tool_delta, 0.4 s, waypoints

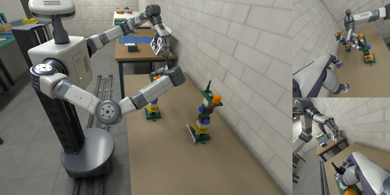R 59 389 774, -69 49 53, 60 0 80, 4, tips 20 33 124, 17 59 125, 7 45 62, -10 43 56, -22 42 51. L 94 304 953, -1 100 -1, -60 0 80, 60, tips 15 -9 125, 24 -84 125, 7 -84 125, -10 -40 66, -22 -39 60. Base. Camera 669, 1 59 81, 100 -3 0

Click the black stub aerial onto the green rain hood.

R505499498500500500501t495502500i498507501m500499512r500498510l501497509 L500500499500500500499t500500500i500500500m500500500r500500499l500500500 B500500500
